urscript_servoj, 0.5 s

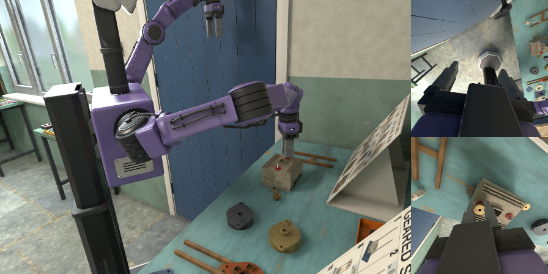R joints 111 30 62 81 -42 -92 91, 578 -164 94, 0 0 -100, -34 -94 0, 25. L joints 153 6 1 35 66 -162 68, 508 300 503, 0 0 -100, 0 -100 0, 94. Torso joints 671. Base. Camera 25 -925 543, 29 88 -37, 94 -34 -8
servoj([1.9331, 0.5284, 1.0878, 1.4068, -0.7271, -1.6111, 1.5905]) # right
rq_move(186) # right
servoj([2.6721, 0.1005, 0.0246, 0.6147, 1.1534, -2.8318, 1.1898]) # left
rq_move(0) # left
set_torso([0.671])
set_base([0.000, 0.000, 0.0000])

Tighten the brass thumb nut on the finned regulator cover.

servoj([2.0889, 0.4321, 0.8354, 1.4057, -0.5737, -1.4387, 2.6503]) # right
rq_move(255) # right
servoj([2.6716, 0.1006, 0.0244, 0.6156, 1.1496, -2.8272, 1.1863]) # left
set_base([0.000, 0.000, -0.0004])
